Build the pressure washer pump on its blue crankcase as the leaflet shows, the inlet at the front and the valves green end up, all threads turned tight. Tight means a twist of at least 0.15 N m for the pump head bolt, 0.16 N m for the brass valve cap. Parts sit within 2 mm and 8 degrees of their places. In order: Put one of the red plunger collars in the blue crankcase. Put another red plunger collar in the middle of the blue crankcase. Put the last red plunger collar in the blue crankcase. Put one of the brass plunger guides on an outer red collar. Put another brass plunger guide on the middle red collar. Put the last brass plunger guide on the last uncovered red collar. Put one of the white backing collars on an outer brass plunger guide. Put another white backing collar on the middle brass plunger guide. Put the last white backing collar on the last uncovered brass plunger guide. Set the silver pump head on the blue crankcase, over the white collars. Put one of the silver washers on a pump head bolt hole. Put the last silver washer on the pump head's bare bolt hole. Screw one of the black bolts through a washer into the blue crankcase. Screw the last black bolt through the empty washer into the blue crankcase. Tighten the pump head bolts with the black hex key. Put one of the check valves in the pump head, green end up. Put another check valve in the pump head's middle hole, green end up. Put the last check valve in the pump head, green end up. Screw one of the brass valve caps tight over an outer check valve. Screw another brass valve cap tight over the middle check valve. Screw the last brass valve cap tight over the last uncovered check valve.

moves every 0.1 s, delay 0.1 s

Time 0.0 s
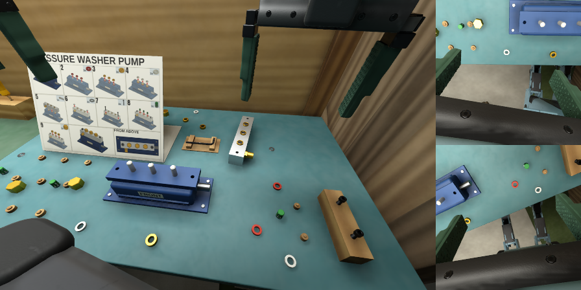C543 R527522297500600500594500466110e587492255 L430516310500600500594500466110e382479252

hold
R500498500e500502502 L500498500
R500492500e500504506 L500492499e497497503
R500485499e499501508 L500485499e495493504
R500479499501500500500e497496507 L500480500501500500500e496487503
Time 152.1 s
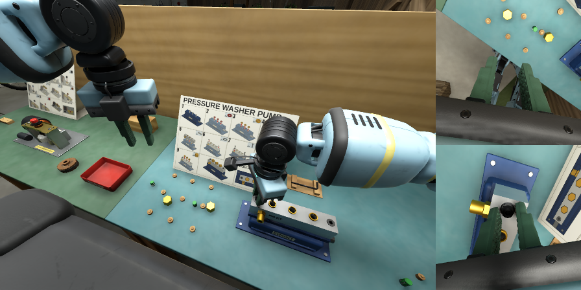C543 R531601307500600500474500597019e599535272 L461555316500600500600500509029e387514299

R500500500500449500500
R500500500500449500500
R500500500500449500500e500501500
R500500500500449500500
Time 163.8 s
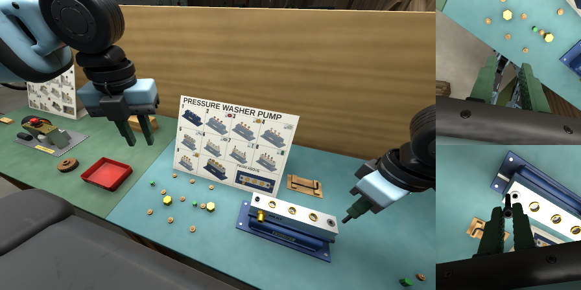C543 R578584289500600499408500460012e633527235 L461554316500600501600500509029e387514299

R495500504e497500505
Re500502501
hold
hold
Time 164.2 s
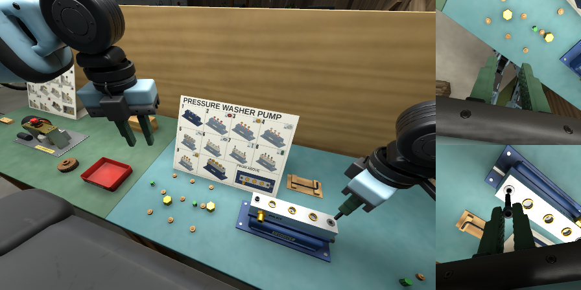C543 R575584291500600500413500450012e631527239 L461555316500600500600500509029e387514299

R499505499
R498510499
R499510499
R500507500
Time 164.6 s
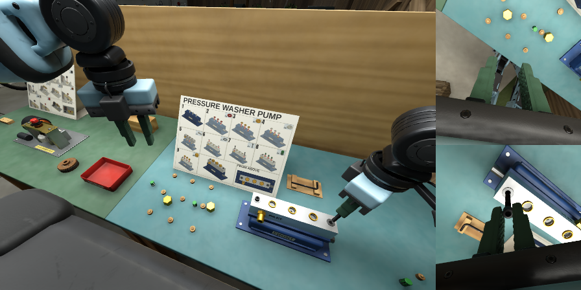C543 R575587291500600500413500450012e631528239 L461555316500600500600500509029e387514299

R500506500
R500506500
R500505500
R501506500
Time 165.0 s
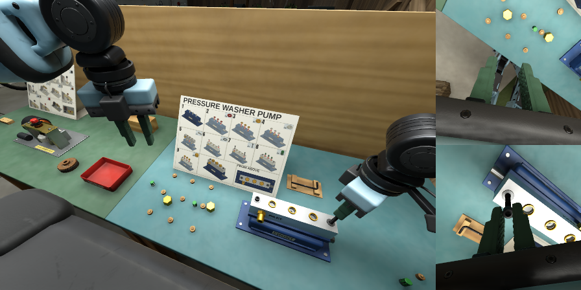C543 R575590291500600500413500450012e631530239 L461555316500600500600500509029e387514299

R501510500
R501515500
R500516500
R500516500e500504501
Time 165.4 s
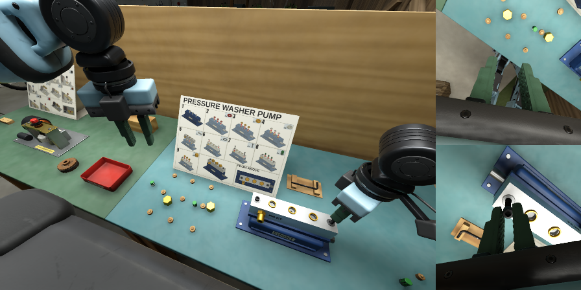C543 R575595291500600500413500450012e632532239 L461555316500600500600500509029e387514299

R500513500
R500509500
R500506500
R500505500
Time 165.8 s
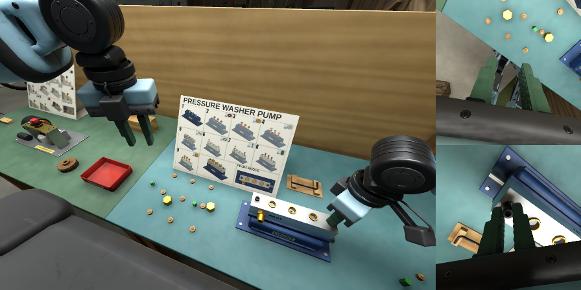C543 R575600291500600500413500450012e632534240 L461554316500600500600500509029e387514299

hold
hold
hold
R500502500500522500500
R500502500500544500500
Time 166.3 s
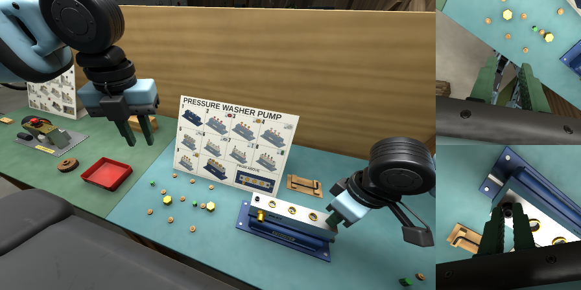C543 R575600291500600500413500450012e632534240 L461555316500600500600500509029e387514299

R500502500500552500500e500499500
R500502500500553501500
R500502501500553501500
R500502501500553500500e500499500
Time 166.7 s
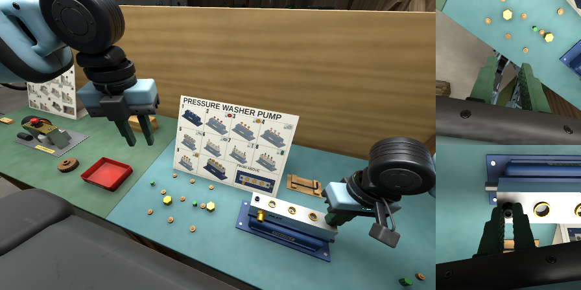C543 R575601291500600500402500521012e632535240 L461555316500600500600500509029e387514299

R500502501500554500500
R500502501500554500500
R500502501500553500500e500501501
R500502501500553500500
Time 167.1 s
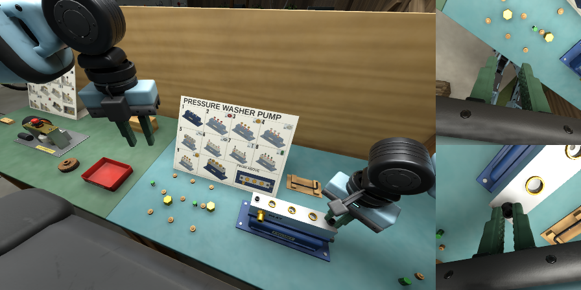C543 R575601291500600500439500579012e632535240 L461555316500600500600500509029e387514299

R500501501500553500500e500499500
R500501501501553501500
R500501501501553500500
R500501501500553500500e500498501
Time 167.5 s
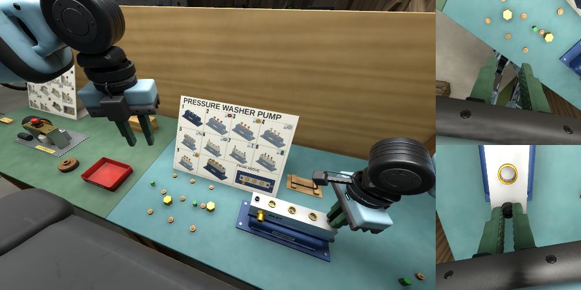C543 R575601291500600500524500597012e632535240 L461555316500600501600500509029e387514299

R500501501500554500500
R500501501500554500500
R500501501501553501500e499499500
R500501501501553500500
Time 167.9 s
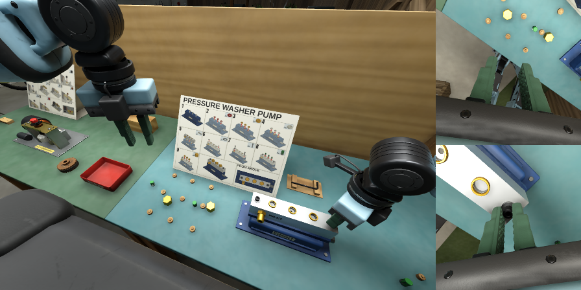C543 R575600290500600500587500549012e632534240 L461554316500600501600500509029e387514299

R500501501500553500500
R500501501500553500500
R501501501500554500500e500498500
R501501501501553500500
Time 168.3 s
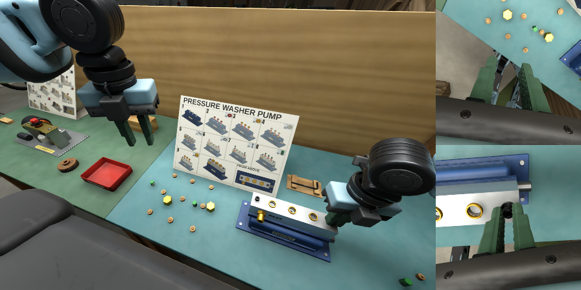C543 R575601291500600500596499472012e632534240 L461554316500600500600500509029e387514299

R501501501501553500500
R501501501500553501500e500499499
R501501501500553501500
R501501501500553500500
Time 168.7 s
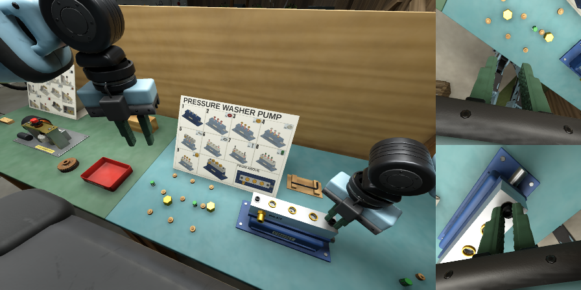C543 R575601291500600500546500411012e632534240 L461555316500600500600500509029e387514299

R501500501500553500500
R501501501500550500510e500498500
R501500501500531499507
R500500500500511499500
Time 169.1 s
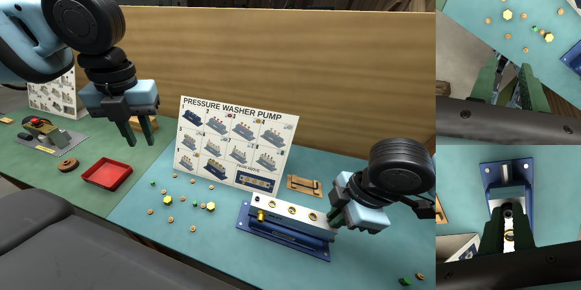C543 R575601291500600500469500405017e632534240 L461555316500600500600500509029e387514299

hold
R500500500500496500500
R500500500500477500500
R500500500500459500500
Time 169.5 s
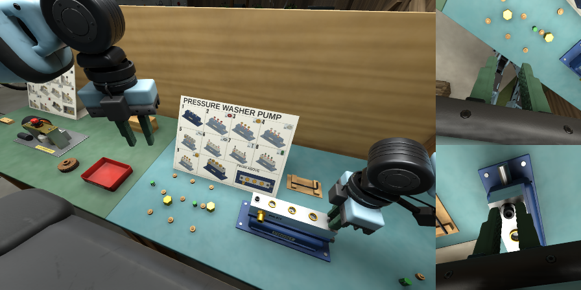C543 R575601291500600500462500407019e631534240 L461555316500600500600500509029e387514299

R500500500500451500500e500500500
R500500500500449500500
R500500500500448500500
R500500500500449500500e500499500
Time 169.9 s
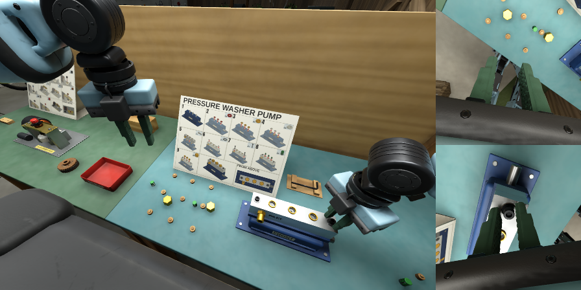C543 R575601291500600500530500405019e631534240 L461555316500600500600500509029e387514299

R500500500500449500500
R500500500500449500500
R500500500500450500500e500499500
R500500501500449500500
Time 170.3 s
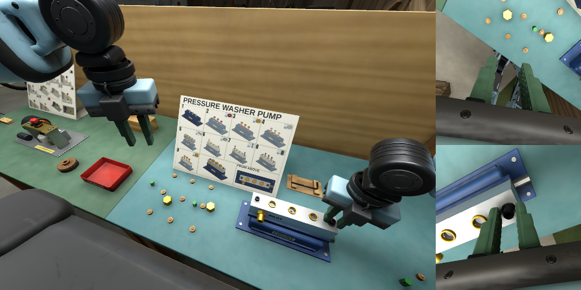C543 R575601291500600500589500454019e632534240 L461554316500600500600500509029e387514299

R500500501500449500500
R500500500500449499500e500500500
R500500499500449499500
R500500500500449500500
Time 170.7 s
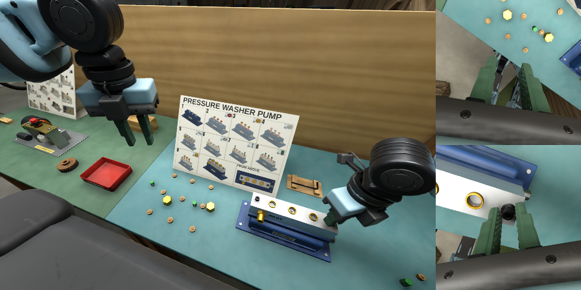C543 R575601291500600500595500530019e632534240 L460554316500600500600500509029e387514299

R500501500500449500500e500499500
R501500500500449500500
R500499500500449500500
R500500500500449500500e499500501
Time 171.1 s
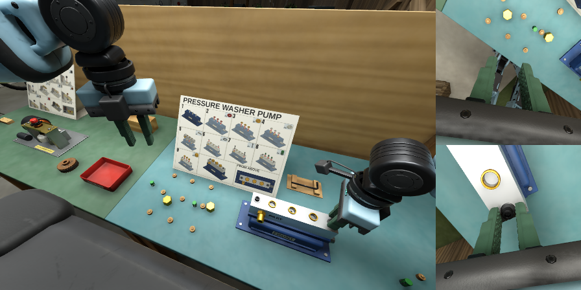C543 R575601291500600500555500584019e632534239 L460554316500600500600500509029e387514299

R500501500500449499500
R500500500500449499500
R500500500500449500500e500499500
R500500500500449500500
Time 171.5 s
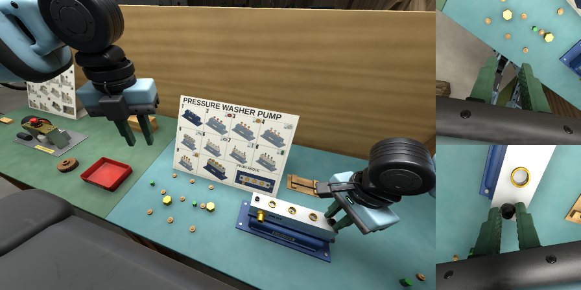C543 R575601291500600500480500598019e632535240 L460554316500600500600500509029e387514299

R500500500500449500500
R500500500500448500500e500500500
R501500500500449500500
R500500500500453500500
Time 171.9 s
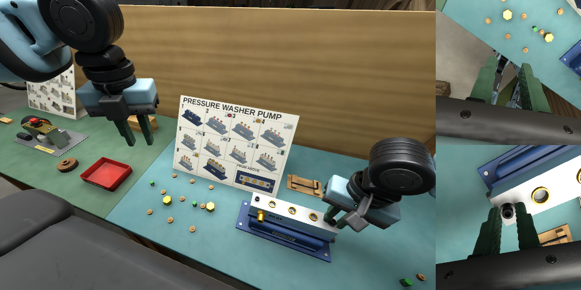C543 R575601291500600500411500547019e632534240 L460554316500600500600500509029e387514299

R500500500500471500500
R500500500500490500500
hold
R500500500500500500481
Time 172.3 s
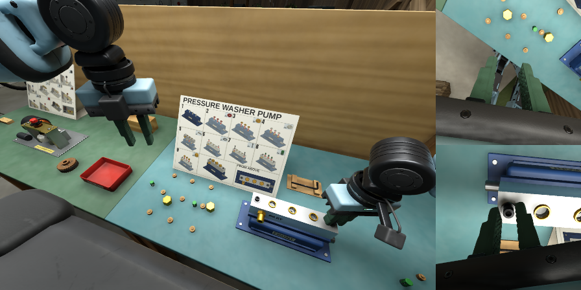C543 R575601291500600500400500503019e632535240 L460554316500600500600500509029e387514299

hold
hold
hold
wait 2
R500500500500522500500e500496499
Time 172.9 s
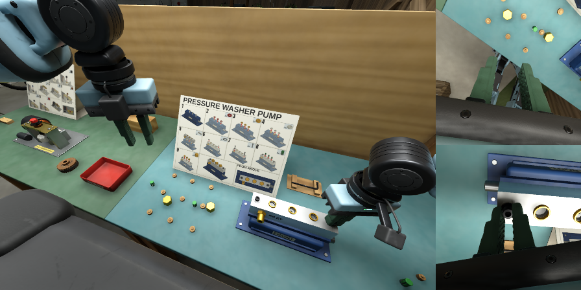C543 R575601291500600500400500502011e632535240 L460554316500600500600500509029e387514299

R500500500500544500500
R500500500500550500500
R500500500500550500500e500499500
R500500500500551500500
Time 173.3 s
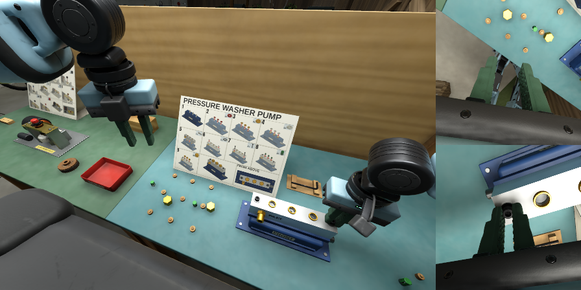C543 R575601291500600500415500552011e632535240 L461555316500600500600500509029e387514299

R500500500500551500500
R500500500500551500500e500499500
R500500500500551500500
R500500501500551500500
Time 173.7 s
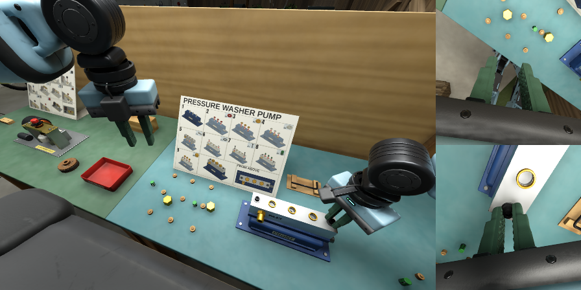C543 R575601291500600500467500594011e632535240 L461555316500600500600500509029e387514299

R500500501500551500500e500499500
R500500501500551500500
R500500501500551500500
R500500501501551500500e500498500
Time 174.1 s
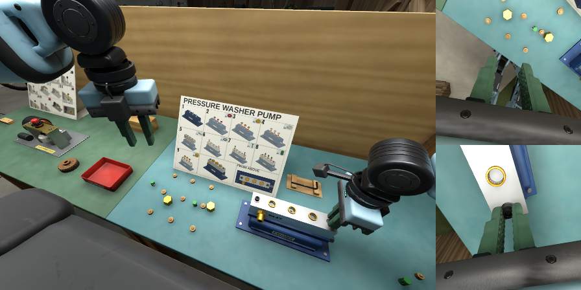C543 R575601291500600500551500586011e632535240 L461555316500600501600500509029e387514299

R500500501501551500500
R500500502500552500500
R500500502500551500500e500499501
R500500502501551500500
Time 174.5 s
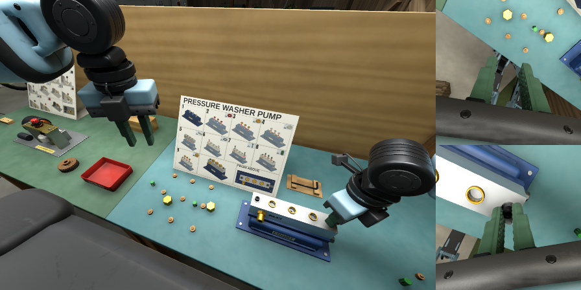C543 R575601291500600500594500534011e632535240 L461555316500600500600500509029e387514299

R500500502501551500500
R500500502501551500500e500498499
R501500502501551500500
R501500502501551500500
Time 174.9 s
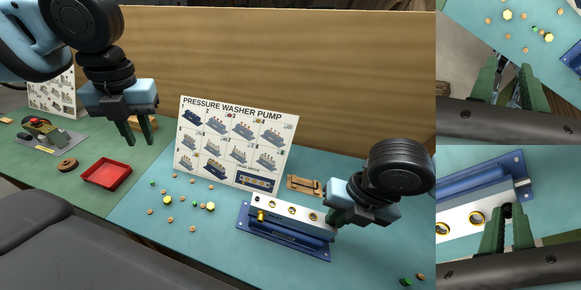C543 R575601291500600500586500449011e631534240 L461555316500600501600500509029e387514299

R501500502501552500500e500499500
R501500502500552500500
R501500501500551500500
R501500501501551500500e500498500
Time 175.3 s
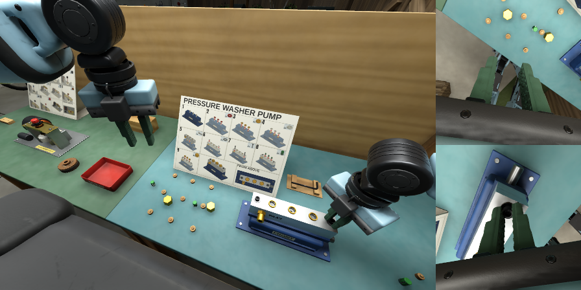C543 R575601291500600499525499403011e632534240 L461555316500600500600500509029e387514299

R501500501501548500510
R501500501500529499508
R501500501500510499500
hold
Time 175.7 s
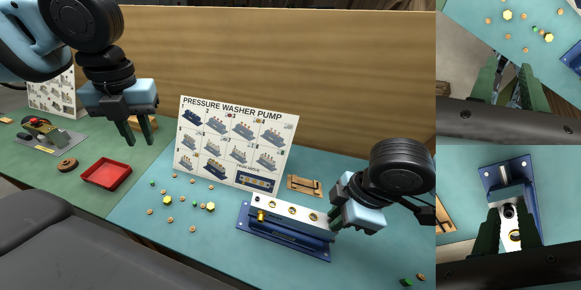C543 R575601291500600500464500407021e631533240 L461554316500600500600500509029e387514299

R500500499500496500500
R500500499500478500500
R500500500500459500500
R500500500500450500500e500499499
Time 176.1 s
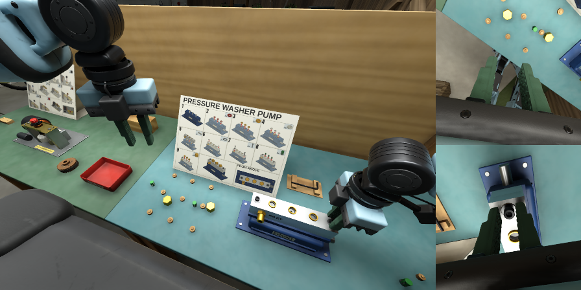C543 R575601291500600500467500406019e631534240 L461554316500600500600500509029e387514299

R500500500500449500500
R500500501500449500500
R500501500500449500500e500500500
R500500500500449500500
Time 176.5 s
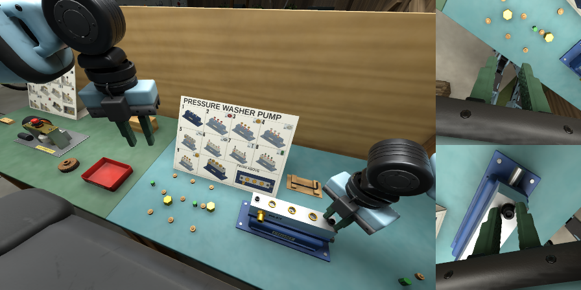C543 R575602291500600500540500408019e632535240 L461555316500600500600500509029e387514299

R500500500500449500500
R500500500500449500500e500499500
R500500500500449500500
R500499500500448500500
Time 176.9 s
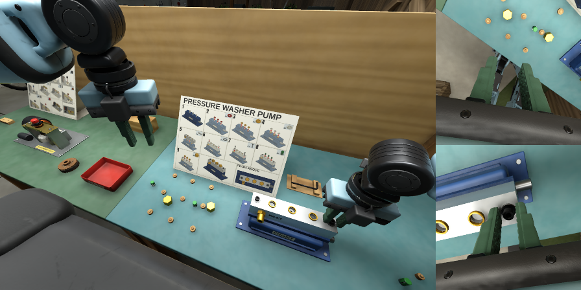C543 R575602291500600500596500472019e632535240 L461555316500600500600500509029e387514299

R500499500500449499500e500499501
R500500500500449499500
R500500500500449500500
R500500500500449500500e500499499
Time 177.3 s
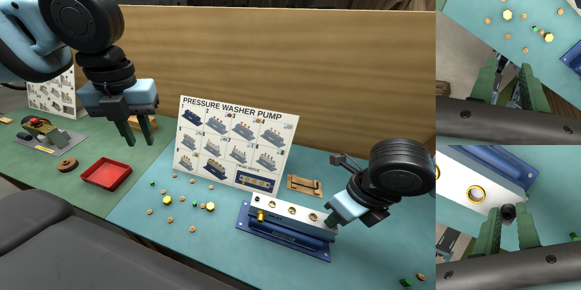C543 R575601291500600500588500548019e632534240 L460554316500600500600500509029e387514299

R500501500500449500500
R500500501500449500500
R500501500500449499500e500500501
R500500500500449499500
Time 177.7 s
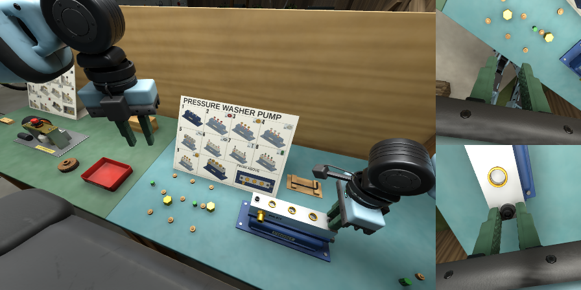C543 R575601291499600500528500596019e632535240 L461555316500600500600500509029e387514299

R500499500500449500500
R500499500500449500500e500498499
R500501499500449500500
R500500500500449500500
